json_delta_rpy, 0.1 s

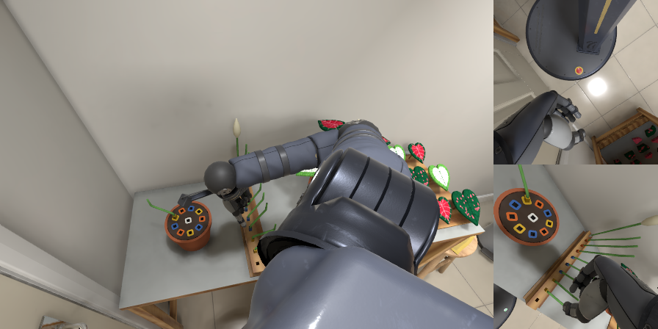R 301 -343 1015, -48 5 -88, 65 -65 -39, 9, tips 15 13 124, 19 41 115, 5 34 96, -9 33 67, -20 34 63. L -96 308 594, -61 52 -59, -40 44 80, 21, tips 15 -29 124, 21 -64 125, 4 -65 125, -12 -65 122, -28 -67 109. Base. Head -56 49. Camera 94 -65 1636, 37 -55 -75, -83 -56 0

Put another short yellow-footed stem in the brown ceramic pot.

{"right": {"position": {"x": -14.2, "y": -5.0, "z": -2.7}, "rotation": {"roll": -0.7, "pitch": 0.5, "yaw": -6.1}}}
